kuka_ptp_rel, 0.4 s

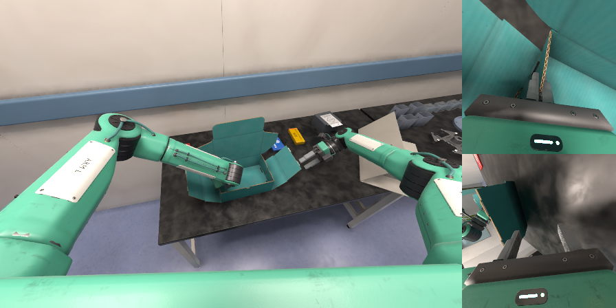R joints 64 43 -91 42 142 -85 -29, 639 -376 68, -19 77 -61, 12 -60 -79, 70. L joints 80 7 -124 90 51 -73 132, 582 34 27, 44 25 -86, 50 -86 0, 3. Torso joints 742. Base. Head -1 49. Camera 133 -6 730, 66 -2 -75, -3 -100 0

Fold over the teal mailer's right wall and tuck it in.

R: PTP_REL {A1 0.08, A2 2.47, A3 1.67, A4 14.81, A5 -2.24, A6 8.70, A7 8.86}
L: PTP_REL {A1 -0.02, A2 -0.06, A3 0.02, A4 -0.12, A5 0.07, A6 0.02, A7 -0.09}
L: GRIP(3.2)
